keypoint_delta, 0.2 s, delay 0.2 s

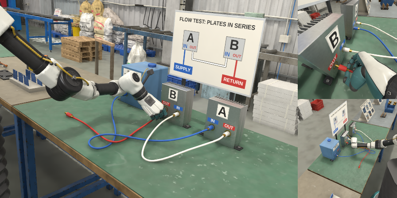R 83 498 1209, 28 81 52, 73 17 -67, 0, tips 16 35 106, 19 55 108, 6 45 62, -10 43 56, -22 42 51. Base. Camera 1347, 2 33 94, 100 -7 0

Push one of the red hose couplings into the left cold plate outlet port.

R509476511474517481480519475t503512494i502488493m500500500r500500500l501499500 B500500500
